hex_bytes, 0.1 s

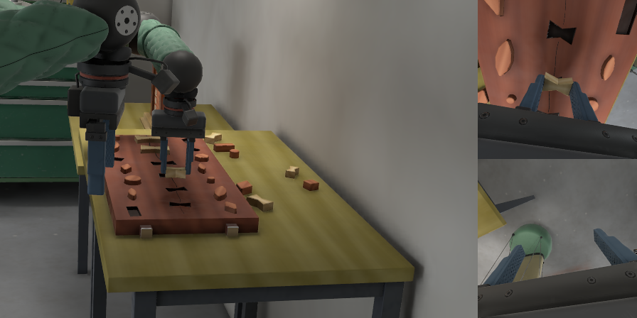R -160 335 1027, 0 100 0, 5 0 -100, 110. L -96 510 1624, 0 100 1, -99 0 -11, 41. Base. Camera 568, 2 28 96, 100 -8 0

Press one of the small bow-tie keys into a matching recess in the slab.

8008008008008008000008C97EA814800800800B84800800800
